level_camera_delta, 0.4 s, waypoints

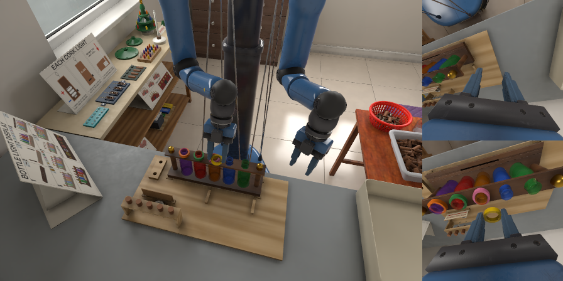R 3 663 534, -10 95 -30, 95 1 -30, 37. L 268 657 486, -14 98 -15, 72 0 -69, 46. Base. Camera 855, -2 74 67, 100 3 0

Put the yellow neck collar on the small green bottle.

R583506504500499499463 L500500500500501500500 B500500500
